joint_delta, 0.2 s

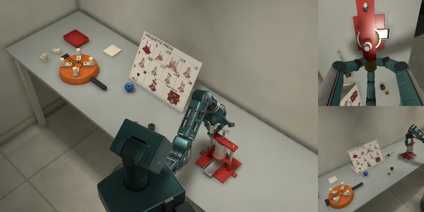R joints 58 56 67 -29 -94 -140, 349 -526 209, 0 0 -100, 30 96 0, 25, tips 0 -21 152, 17 10 152, -18 10 152. Torso joints 632. Base. Camera -475 205 1537, 60 -33 -73, -49 -87 -1

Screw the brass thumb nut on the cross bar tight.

R485566350393422758483t500511495i486492493m515491492 B500500500
